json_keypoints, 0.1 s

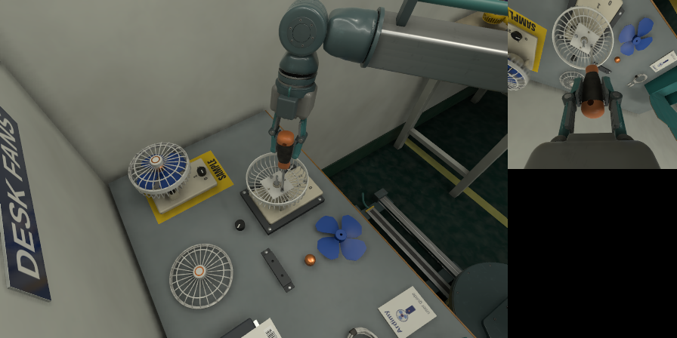R 640 654 1052, -16 20 -97, -81 -58 1, 32. Base. Camera 340 892 1518, 51 -27 -82, -52 -85 -4
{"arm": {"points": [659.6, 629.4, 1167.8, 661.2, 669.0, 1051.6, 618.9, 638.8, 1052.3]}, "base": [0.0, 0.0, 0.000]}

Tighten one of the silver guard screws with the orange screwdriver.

{"arm": {"points": [637.3, 621.9, 1164.9, 646.3, 652.5, 1048.8, 626.3, 653.2, 1049.1]}, "base": [0.2, 0.0, 0.000]}
